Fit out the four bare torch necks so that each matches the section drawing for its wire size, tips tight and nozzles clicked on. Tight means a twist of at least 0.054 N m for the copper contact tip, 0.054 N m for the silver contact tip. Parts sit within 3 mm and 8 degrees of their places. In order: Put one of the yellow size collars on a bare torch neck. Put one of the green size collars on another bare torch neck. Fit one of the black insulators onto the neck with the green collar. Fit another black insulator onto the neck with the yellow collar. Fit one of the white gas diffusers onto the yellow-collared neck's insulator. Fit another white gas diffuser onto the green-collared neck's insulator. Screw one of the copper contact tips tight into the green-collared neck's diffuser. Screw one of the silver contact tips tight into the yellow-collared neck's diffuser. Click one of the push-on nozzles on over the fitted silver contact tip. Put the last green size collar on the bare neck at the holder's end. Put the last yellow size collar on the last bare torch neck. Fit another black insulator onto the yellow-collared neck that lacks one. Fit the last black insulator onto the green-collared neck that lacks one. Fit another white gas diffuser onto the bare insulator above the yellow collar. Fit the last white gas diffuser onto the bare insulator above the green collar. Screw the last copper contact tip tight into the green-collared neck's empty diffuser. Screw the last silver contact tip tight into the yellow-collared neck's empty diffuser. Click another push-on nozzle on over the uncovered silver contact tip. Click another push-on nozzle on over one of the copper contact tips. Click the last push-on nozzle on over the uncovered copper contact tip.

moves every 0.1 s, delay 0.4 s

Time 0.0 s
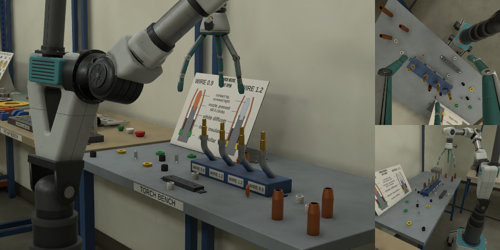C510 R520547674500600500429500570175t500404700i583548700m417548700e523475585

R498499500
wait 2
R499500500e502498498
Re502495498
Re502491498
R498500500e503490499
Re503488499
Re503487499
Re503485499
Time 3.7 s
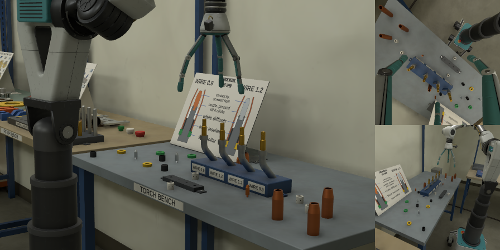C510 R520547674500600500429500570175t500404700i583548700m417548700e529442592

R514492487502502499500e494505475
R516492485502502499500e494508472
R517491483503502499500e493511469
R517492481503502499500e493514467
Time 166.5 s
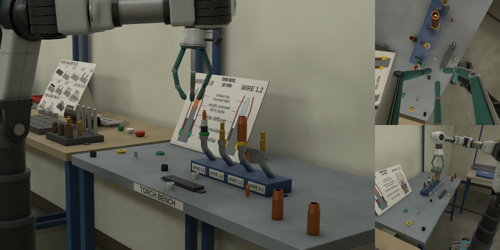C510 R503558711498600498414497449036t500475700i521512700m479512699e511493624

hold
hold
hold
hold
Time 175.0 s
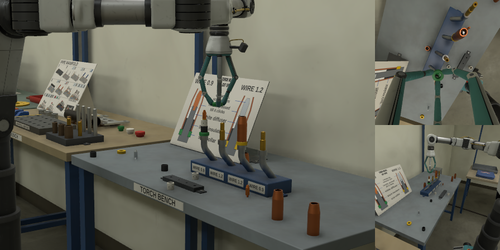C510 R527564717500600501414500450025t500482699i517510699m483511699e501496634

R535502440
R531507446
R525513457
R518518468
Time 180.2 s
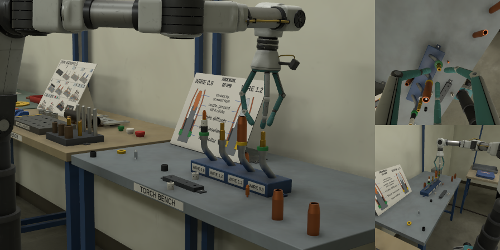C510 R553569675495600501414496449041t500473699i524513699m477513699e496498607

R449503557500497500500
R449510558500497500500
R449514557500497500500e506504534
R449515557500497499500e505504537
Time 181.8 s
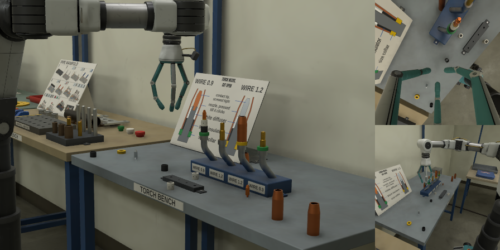C510 R486573752498600500423498436041t500473699i524513699m477513699e499499662

R451521555501497499500
R452525554501497499500
R454531552
R457537548501498499500
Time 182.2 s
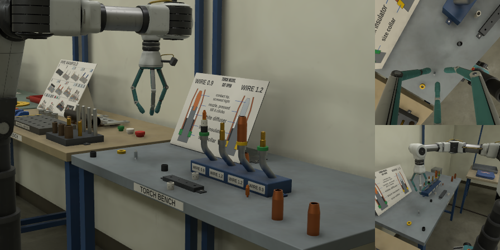C510 R469579773499600500426499433041t500473699i524513699m477513699e490502683

R464544539501498499500
R472548531501498499500e457524529
R482546519
R489541511501499499500
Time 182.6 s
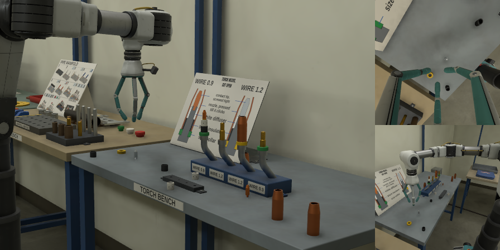C510 R452589792499600500428499431041t500473699i524513699m477513699e476507704

R494531504
R498521501
R499510500
hold
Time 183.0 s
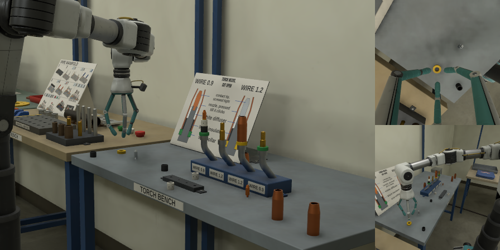C510 R443605802500600499429499429041t500473699i524513699m477513699e460515716

hold
hold
hold
hold
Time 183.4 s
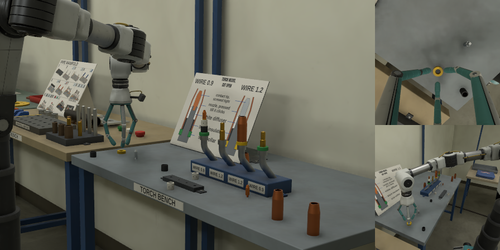C510 R442613803500600500430500429041t500473699i524513699m477513699e456520717

R499504499
R500510498
R500513498
R499511499
R498509499
R498507499
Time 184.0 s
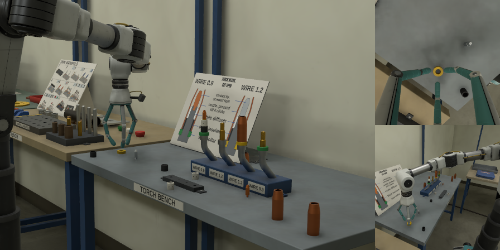C510 R443613803500600500430500429041t500473699i524513699m477513699e456520717

hold
R499501500
hold
Rt500504500i496498500m504498500
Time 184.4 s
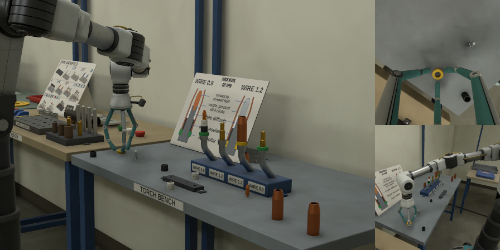C510 R443618803500600500429500429041t500473699i524513699m477513699e455523717

hold
Rt500504500i496498500
Rt500504500i496498500m503498500
Ri496498500m503498500
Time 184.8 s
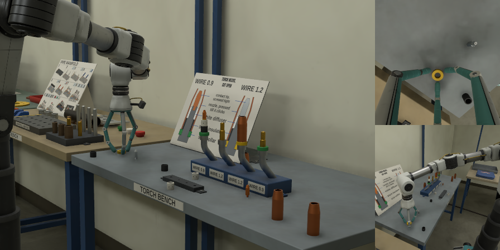C510 R443619803500600500430500429041t500473699i524513699m477513699e455523717

Rt500504500i496498500m503498500
Rt500502500i497498499m503498499
Rt500508497i489493496m511494496
Rt500514495i481489493m519489493
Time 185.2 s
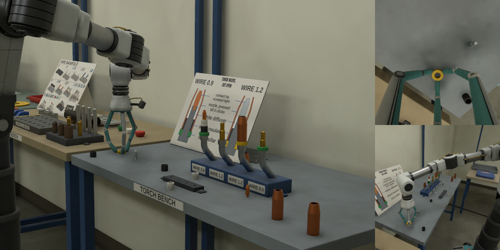C510 R443619803500600500430500429030t500479699i518511699m481511699e455523717

Rt500516494i480488491m520488492
Ri480488492
Rt500514496
Rm520489492
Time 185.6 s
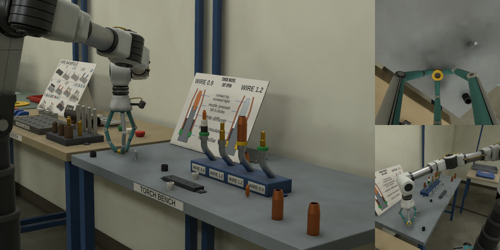C510 R443619803500600500430500429027t500481699i517510699m483510699e455523717

hold
hold
hold
hold
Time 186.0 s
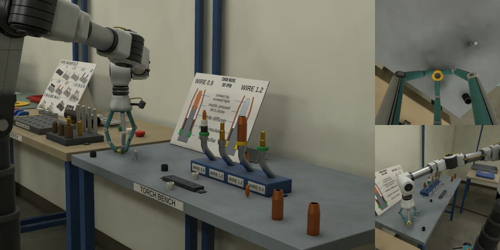C510 R443619803500600500430500429026t500482698i516510699m483510699e455523717

R499499499
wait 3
R499491499
R500482498
R506468492
R513458484
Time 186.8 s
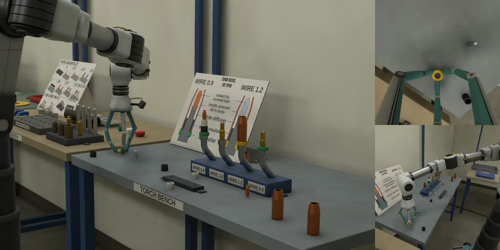C510 R443619802500600500429500429026t500481698i516510699m483510699e455523717

R524453473
R532454463
R539459455i481487493m521490493
R542463451
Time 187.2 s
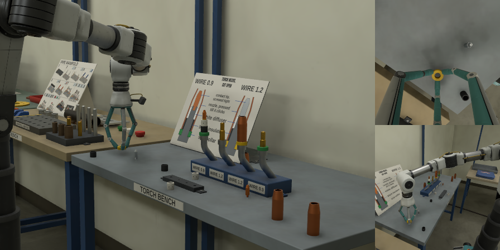C510 R444614802501600500430501429026t500481698i516510699m483510699e458520715

R544467449
R544469449
R544470449i479488492m519489493
R544471449
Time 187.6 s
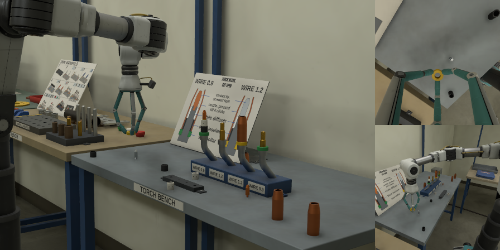C510 R454598790501600501429501429026t500481698i516510699m483510699e475512703

R545472449
R545472449
R545472449
R545472449
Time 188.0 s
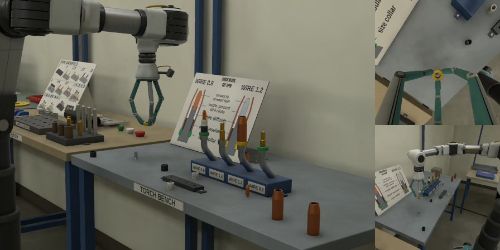C510 R471587772501600501429501429026t500481698i517509699m484511699e489505684

R544472448i479489492m518488493
R544472448
R545473449
R546474448
